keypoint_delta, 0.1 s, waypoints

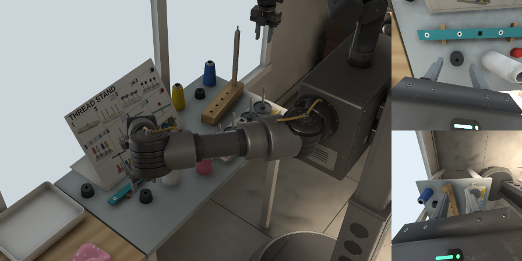R 266 1055 1686, 0 100 0, 87 0 -49, 38. L -172 1229 1077, -10 98 14, 81 0 58, 62. Camera 1309, 0 68 74, 100 0 0

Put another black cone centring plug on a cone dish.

R500500500 L501507500499500502499501502
